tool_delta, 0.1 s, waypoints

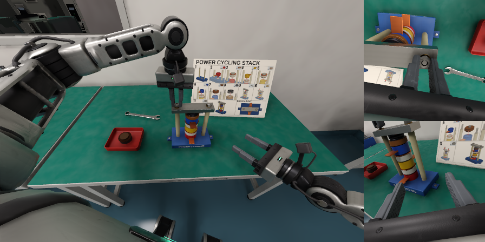R 214 362 241, -60 17 78, 79 0 61, 68. L -18 271 355, 0 100 1, -99 0 10, 16. Base. Head 17 46. Camera 491, 0 72 70, 100 0 0

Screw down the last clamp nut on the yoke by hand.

R500500499500501500500 L501501499500500579484 B500500500 E499499
